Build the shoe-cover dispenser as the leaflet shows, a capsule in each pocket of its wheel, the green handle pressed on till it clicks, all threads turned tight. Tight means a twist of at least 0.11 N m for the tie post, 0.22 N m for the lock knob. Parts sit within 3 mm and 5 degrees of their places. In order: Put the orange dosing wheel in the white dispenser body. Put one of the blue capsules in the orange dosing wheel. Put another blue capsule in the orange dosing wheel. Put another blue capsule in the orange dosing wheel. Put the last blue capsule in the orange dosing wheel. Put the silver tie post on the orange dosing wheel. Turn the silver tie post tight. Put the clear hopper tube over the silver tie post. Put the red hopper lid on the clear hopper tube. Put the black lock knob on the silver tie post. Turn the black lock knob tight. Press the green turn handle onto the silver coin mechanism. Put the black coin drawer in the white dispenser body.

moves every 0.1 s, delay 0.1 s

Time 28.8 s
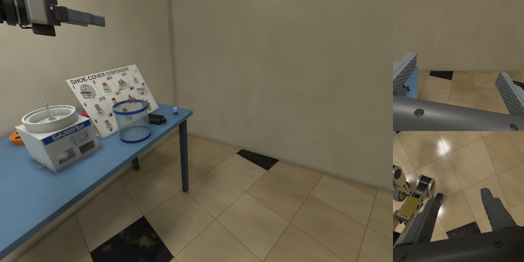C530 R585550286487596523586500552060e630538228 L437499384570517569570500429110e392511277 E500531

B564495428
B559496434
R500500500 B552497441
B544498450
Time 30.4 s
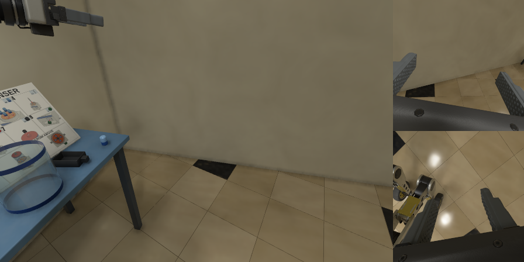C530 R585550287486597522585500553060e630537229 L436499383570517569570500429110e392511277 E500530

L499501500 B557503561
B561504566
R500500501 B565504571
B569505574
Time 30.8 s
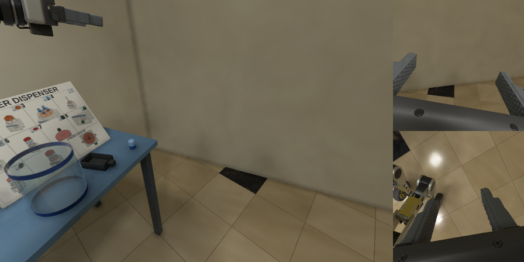C530 R584550287486597522585500553060e630537229 L436499383570517569570500429110e391511277 E500530

B571505577
L499500500 B573505579
L499500500500499500500 B573505579
L499500500 B573506579
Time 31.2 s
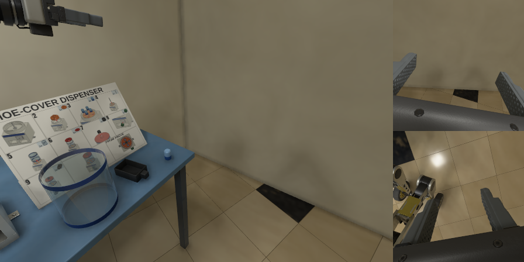C530 R584550287486597522585500553060e630537237 L436499383570517569570500429110e390511277 E500531

L499500500500500500500 B573506579
B572505577
B569504575
B566504571
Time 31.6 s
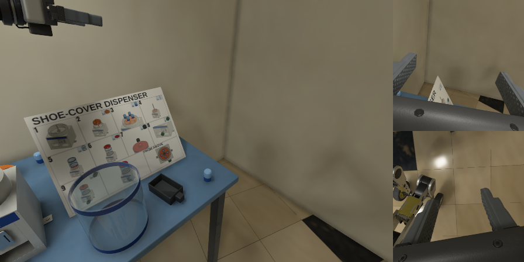C530 R584550287486597522585500553060e630537229 L436499383570517570571500429110e391511276 E500531

B563504568
L500500500 B559504563
B553503558
B548502552
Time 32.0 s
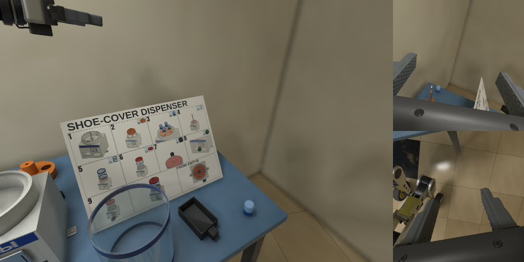C531 R584550287486597522585500553060e630537234 L436499383570517569571500429110e390511277 E500531

B542502545
R500500499 L501500500 B536501538
B529501531
B521500524
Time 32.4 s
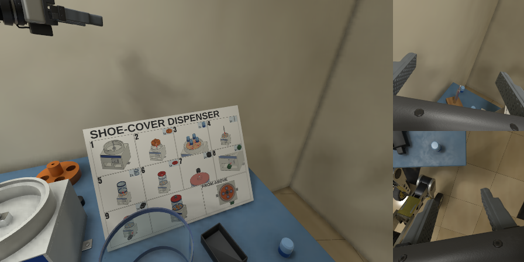C531 R584550287486597522585500553060e630537229 L436499383570517569571500429110e392511276 E500531

L501499500 B514500516
R501500498 L502499500 B507500508
R501500499
hold
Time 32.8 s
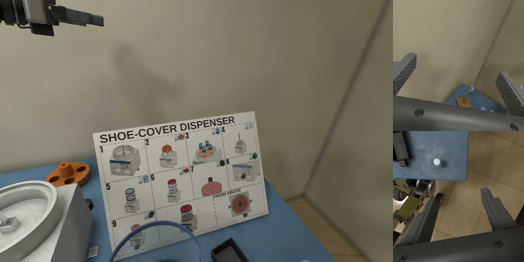C531 R585550286486597522585500553060e630537228 L436499384570517569570500429110e392511277 E500531

hold
hold
hold
E512511
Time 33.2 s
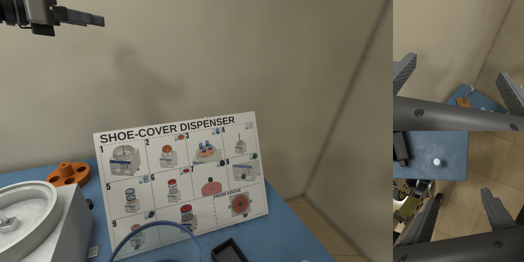C530 R585550287486597522585500553060e630537229 L437499384570517569571500429110e392511277 E500531

E538534
E567560
E585577
E581573
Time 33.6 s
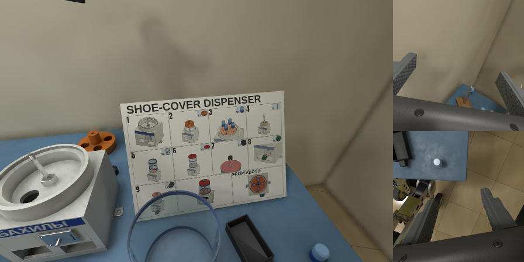C542 R595546269491597525594500533060e627533202 L472495395583517553554500416110e405507300 E513542

E557551
hold
hold
hold
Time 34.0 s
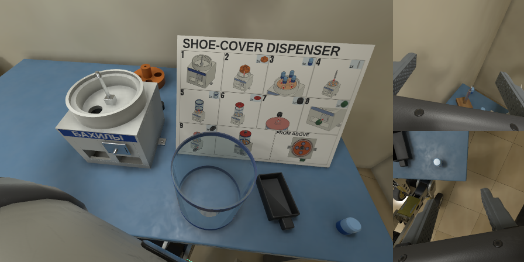C552 R601542252496597526599500515060e620530180 L504491400592517536537500407110e420503319 E524552

hold
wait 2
L494510501499499503460
L486521502497498506460
L478534503495496510468
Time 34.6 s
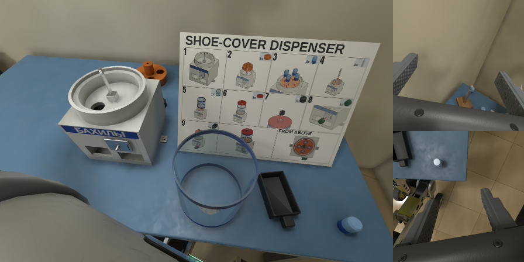C552 R601542251496597526599500514060e620530180 L504493400591519536536500407092e420503320 E524552

L474544504494495513500
L472551504494494515500
L472554504493494515500
L472555503492494515500e492500495
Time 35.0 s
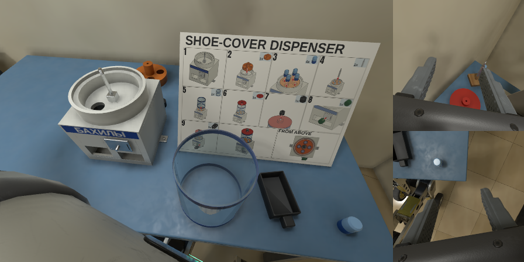C552 R601542251496597526599500514060e620530180 L494510401584537540543500410060e414505317 E524552

L472556503492494515500
L473554503492494515500
L472555503491494515500e498508502
L471554503490494515500e499513504
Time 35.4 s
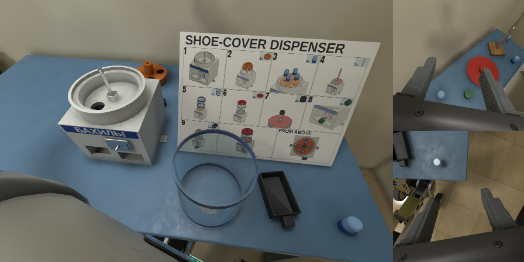C552 R601542251496597526599500514060e620529180 L480536403568561541552500414060e411507316 E524552

L469553503490493514500e500514505
L468552503491493514500e501514505
L468551502491494514500
L470551502490494513500
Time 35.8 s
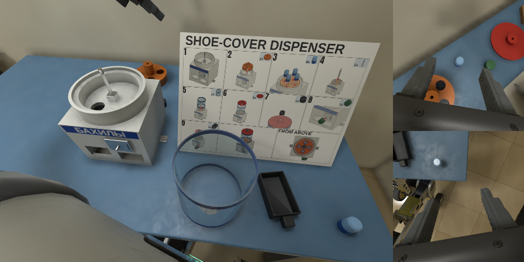C552 R601542251496597526599500514060e620530180 L467559404549579537560500420060e412513318 E524552

L473551501490494513500
L479547500490495512500e514515511
L486540500491496510500
L493530500494496507500
